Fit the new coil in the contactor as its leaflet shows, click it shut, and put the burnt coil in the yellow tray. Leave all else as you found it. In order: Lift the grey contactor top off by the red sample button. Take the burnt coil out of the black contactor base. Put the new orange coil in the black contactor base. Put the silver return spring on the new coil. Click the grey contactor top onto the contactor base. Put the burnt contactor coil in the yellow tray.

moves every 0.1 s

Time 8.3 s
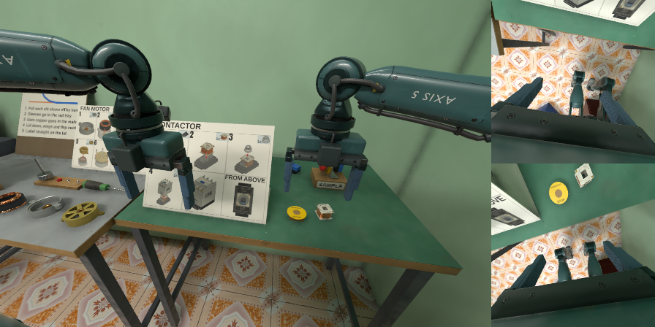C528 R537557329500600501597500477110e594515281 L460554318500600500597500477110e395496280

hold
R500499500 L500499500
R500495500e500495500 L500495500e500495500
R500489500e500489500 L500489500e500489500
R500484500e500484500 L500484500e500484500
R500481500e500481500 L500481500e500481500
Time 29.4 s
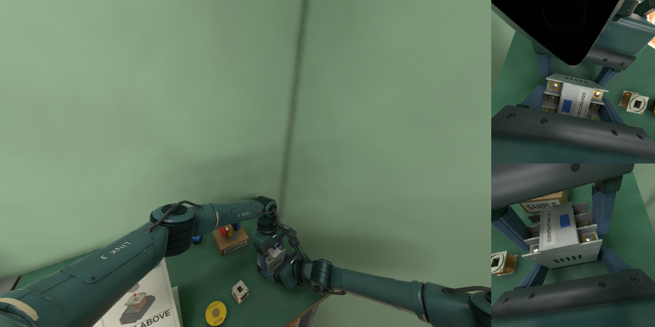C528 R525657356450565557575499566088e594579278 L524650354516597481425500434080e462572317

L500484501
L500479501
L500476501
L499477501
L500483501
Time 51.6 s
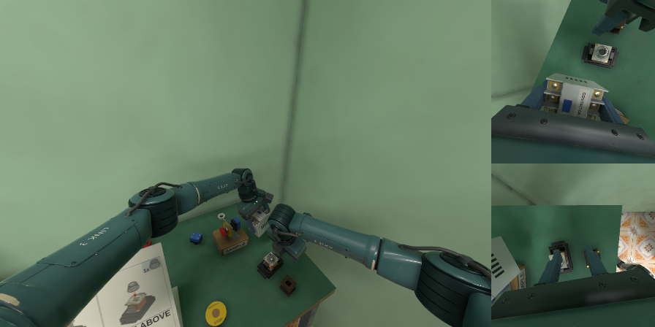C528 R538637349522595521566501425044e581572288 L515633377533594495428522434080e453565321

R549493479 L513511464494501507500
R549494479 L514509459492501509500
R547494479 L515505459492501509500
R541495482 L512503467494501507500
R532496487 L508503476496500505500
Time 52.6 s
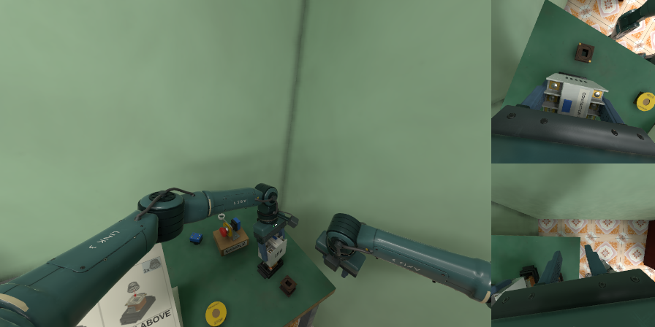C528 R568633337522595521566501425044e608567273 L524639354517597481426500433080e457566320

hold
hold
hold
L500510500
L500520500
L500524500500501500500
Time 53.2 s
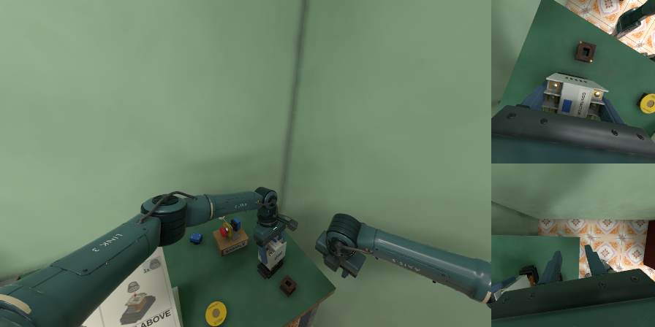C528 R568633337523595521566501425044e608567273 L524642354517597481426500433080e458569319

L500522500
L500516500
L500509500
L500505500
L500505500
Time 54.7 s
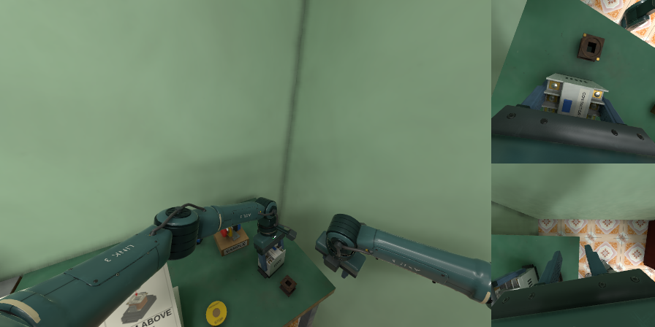C527 R568633337523595521566501425044e609568274 L524652355517597482425500433079e464573317

L499510499
L499506500
L499501500
L499497500
L499496499
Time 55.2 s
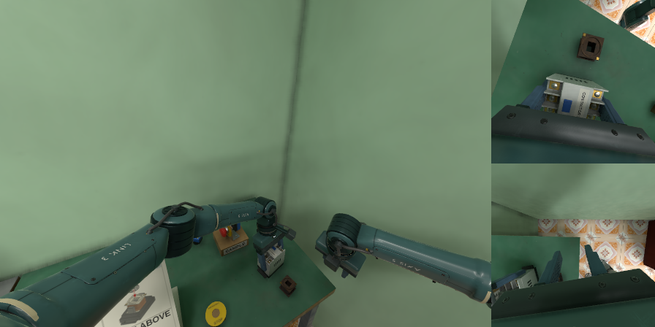C528 R568633337523595521566501425044e608567273 L523652354517597481425500434080e462573317

L500495499
hold
L500497501
hold
hold
hold
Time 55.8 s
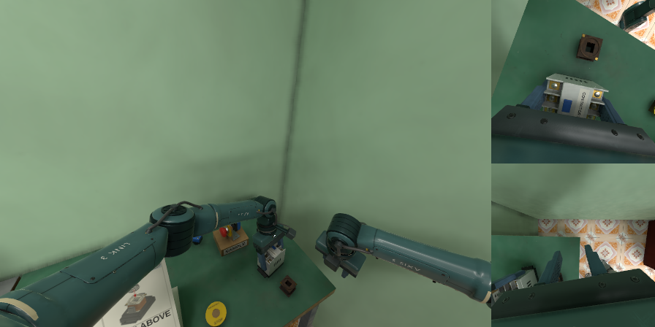C528 R568633337523595521566501425044e608567273 L524651354517597481425500434080e462573317

L501501500
L501503501
L500504501
L500503500500500500516
hold
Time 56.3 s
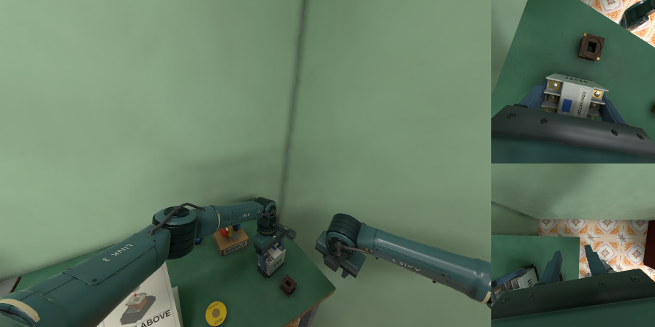C528 R568633337523595521566501425044e608567273 L524653354517597481425500434088e463573317

hold
hold
hold
hold
L499493502
L497485503
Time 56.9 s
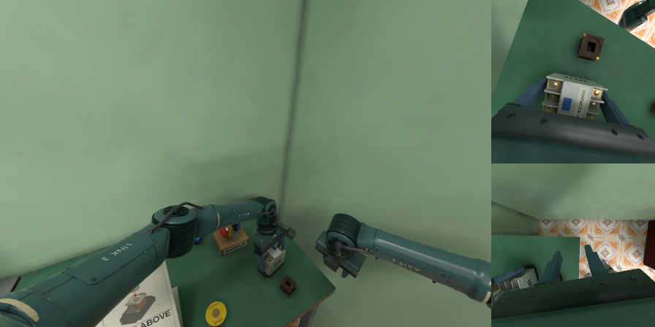C528 R568633337523595521566501425044e608567273 L524652354517597481425500434096e463573317

L495476505
L495471505
L500468498501500500500
L507472488501500501462
L514489477502500502500
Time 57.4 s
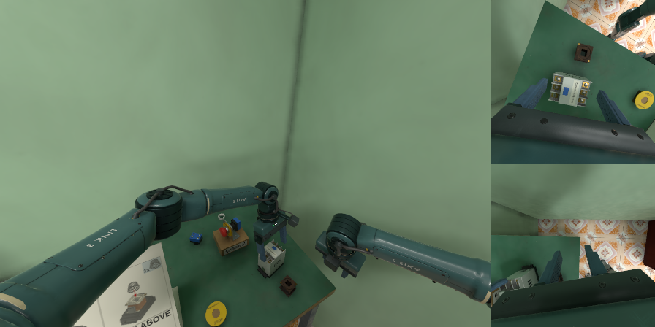C528 R568633337523595521566501425044e609567273 L524636352516597483425500433090e456565321

L520507468502500502500
L521519466502500502500
L519523469502501502500
L514522477502501502500
L508519487
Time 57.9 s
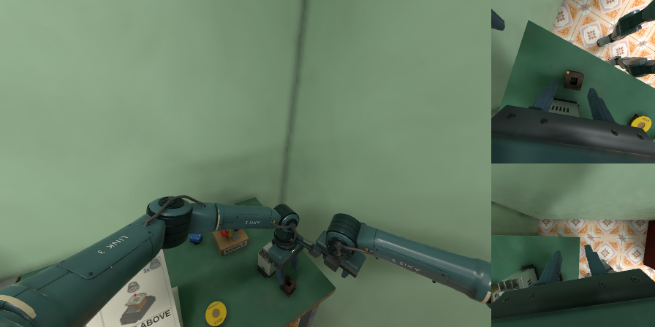C528 R568633337523595521566501425044e608567273 L534646337512598486425500434058e460569319

L504514494
L501508498501500500500
L500504500
hold
hold
hold
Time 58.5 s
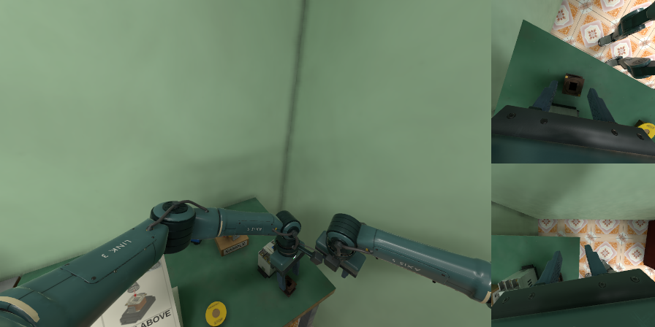C528 R568633337523595521566501425044e608567273 L534650336512598487425501434058e462571318

L500508500
L500517500500499500500
L500520500
L500517500
L500510500
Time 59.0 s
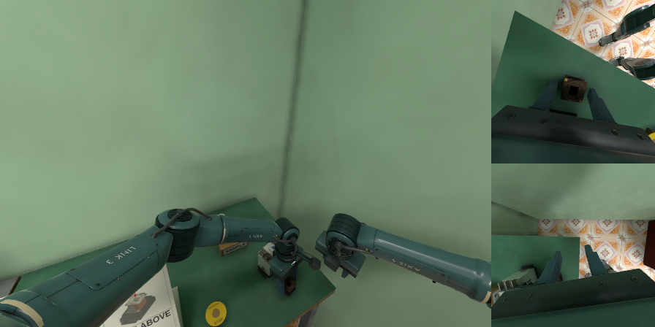C528 R568633337523595521566501425044e608567273 L534656336512598487425500433058e464575316

hold
hold
L500500499500500500460
L500500500500500500460
L500500500500500500460
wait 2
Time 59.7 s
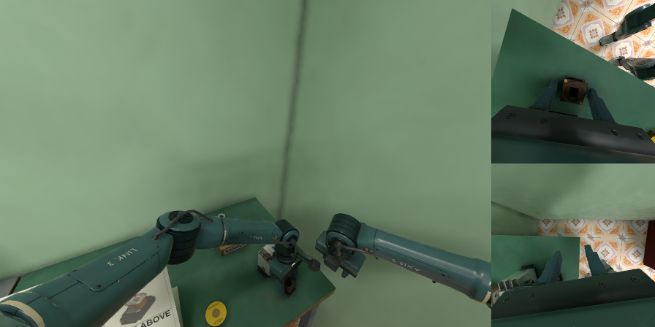C528 R568633337523595521566501425044e608567273 L534658336512598487425501433054e464575315

L500500500500500500460
L500500500500500500460
L500500500500500500490
L500500500500500500490
L500500500500500500490
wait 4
L500494500
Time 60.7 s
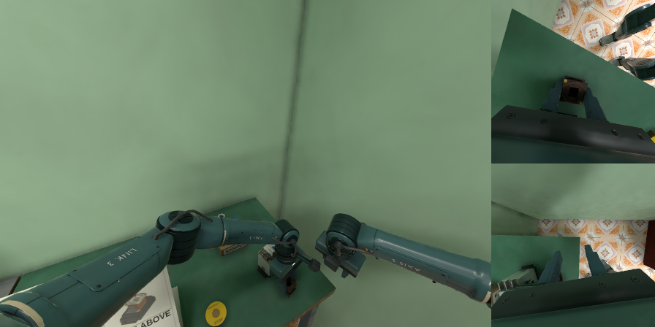C528 R568633337523595521566501425044e608567273 L534658336512598487425501433039e464575315

L499486500
L497472501
L494459501499501500500
L487452502
L480452503500502501500
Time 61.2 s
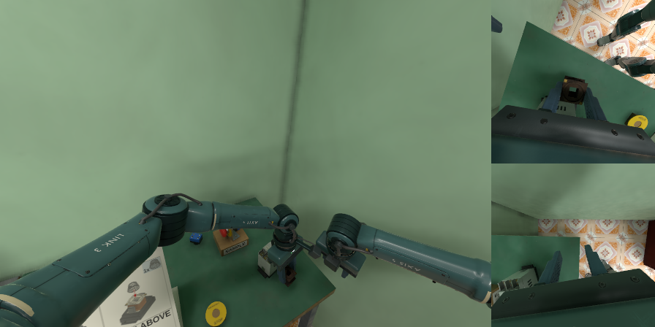C528 R568633337522595521566501425044e608567273 L531641337512598487425501434039e456566320

L470457504500502500500
L462464506499502500500
L454473507499502500500
L450480507499503501500
L447487508500503501500
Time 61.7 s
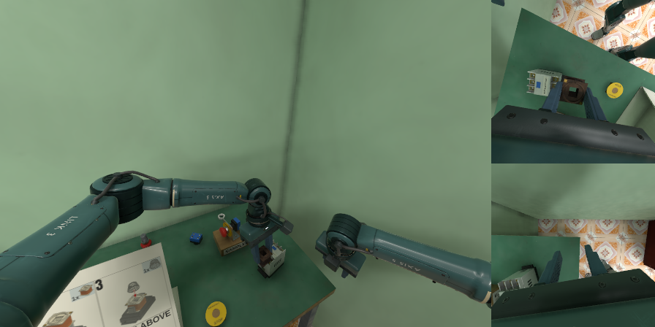C528 R568633337522595521566501425044e608567273 L510623340511598487422500437039e434556322

L447490508500503500500
L447492508499502500500
L447492508499502500500
L447493508500503500500
L447492508500503500500e463490482
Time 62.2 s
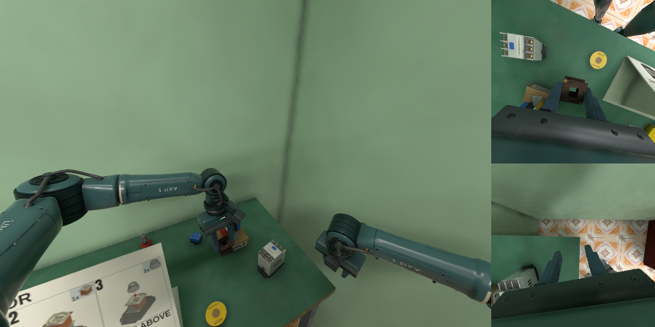C528 R568633337522595521566501425044e608567273 L481619344511598486419501441039e410553315

L447492508500503501500
L446492508500503501500
L446493508499503500500
L447492508499503500500
L447492508500503501500
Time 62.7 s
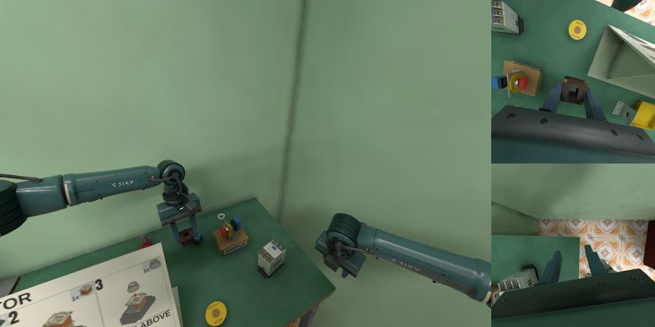C528 R568633337522595521566501425044e609567273 L451614348510598485416501446039e393549304

L446492508500503501500
L447493507500503500500
L447494506500503500500
L446498503500503500500
L446504498500503500500
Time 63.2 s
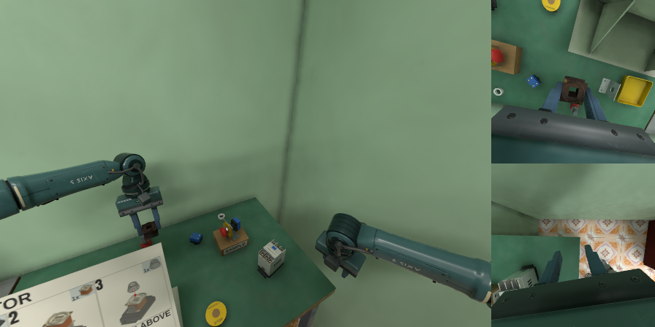C528 R568633337522595521566501425044e608567273 L422611351509598485413501451039e383547293

L448510491500503501500
L451515486500503501500
L454520481500502500500
L457523477500502500500
L459525475500503500500
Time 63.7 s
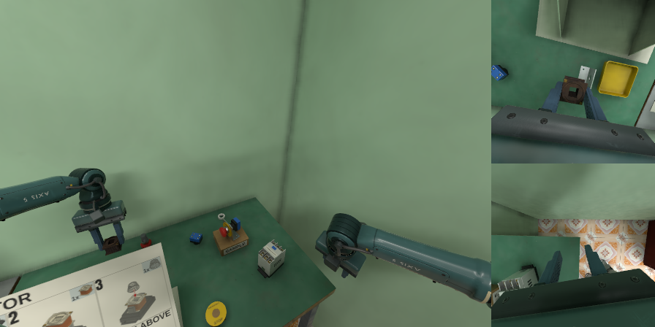C528 R568633337522595521566501425044e609567273 L396620342508598484410500455039e376548280

L459526475
L459526475500502500500
L460526475500502500500
L460527475500502500500
L461528476500502500500
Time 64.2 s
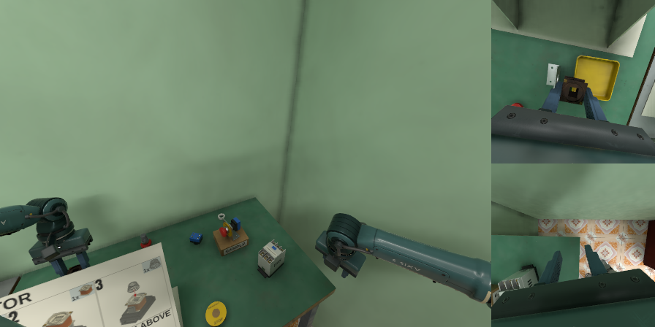C528 R568633337522595521566501425044e608567273 L374635328508598484409501459039e372547270

L467528479
L474526484500501501500
L485520491
L494512496
L499506499
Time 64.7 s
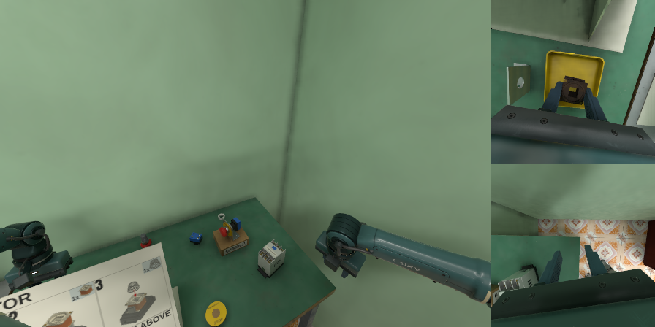C528 R568633337523595521566501425044e609567273 L362647321507598483408500461039e372549271

hold
L500501500
hold
hold
hold
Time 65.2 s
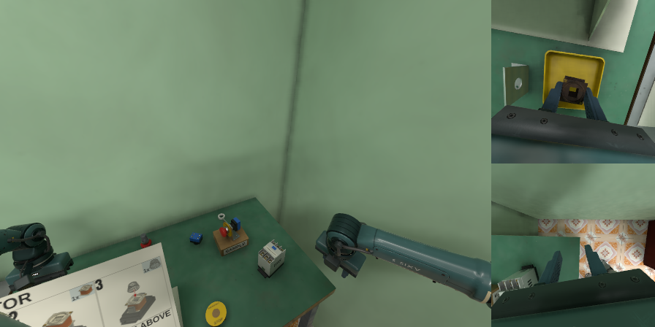C528 R568633337523595521566501425044e608567273 L362648321507598483408500461039e372549272

L501510500
L501520499
L501522499
L500518500500501500514
L501510500
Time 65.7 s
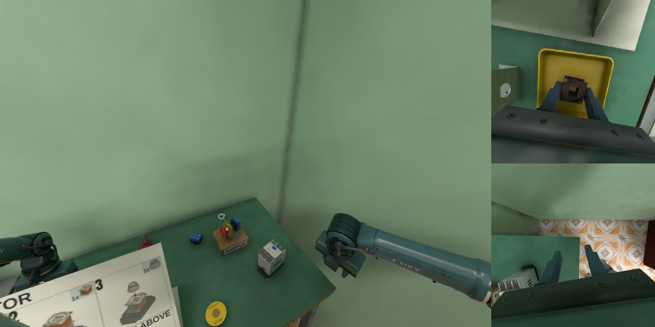C528 R568633337523595521566501425044e608567273 L362656321507598483408500461043e374553276

L501503500
hold
hold
hold
L499490500
L499480501
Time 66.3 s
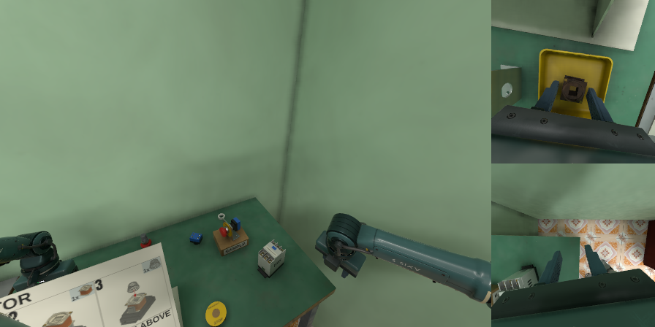C528 R568633337523595521566501425044e608567273 L362656321507598483408500462053e374553275

L499472504
L497468509500500500526
L494469514
L493473518
L493479517
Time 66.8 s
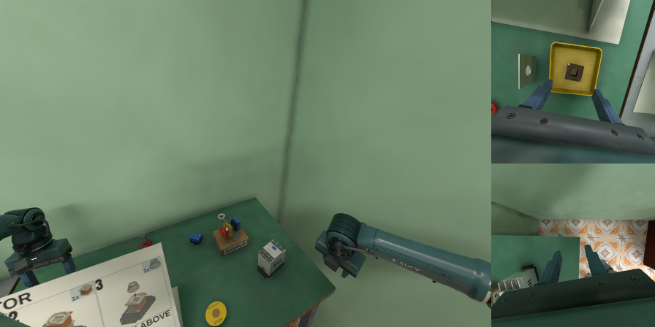C528 R568633337523595521566501425044e608567273 L359639327507598483408500462079e373549272

L495486514
L497493507
L499497503
hold
hold
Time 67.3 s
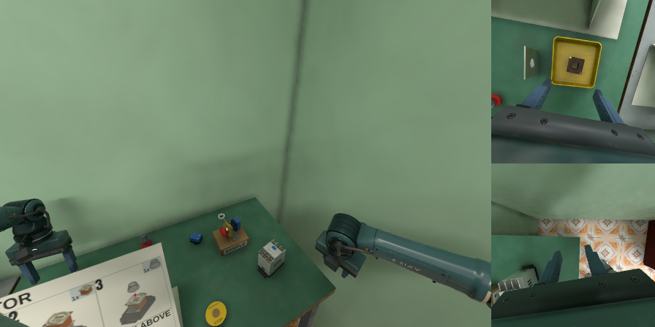C528 R568633337523595521566501425044e608567273 L358636330507598483408500462079e373549275

hold
hold
hold
hold
hold
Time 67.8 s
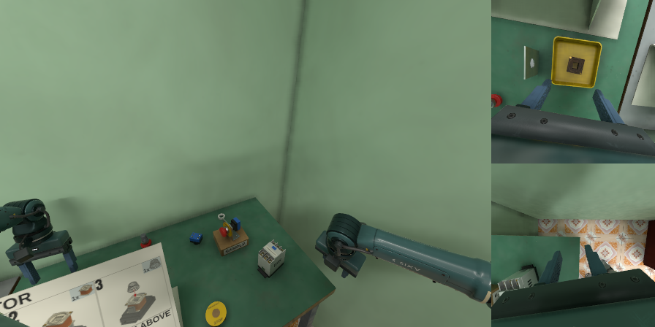C528 R568633337523595521566501425044e608567273 L358636330507598483408500462079e373549274

done
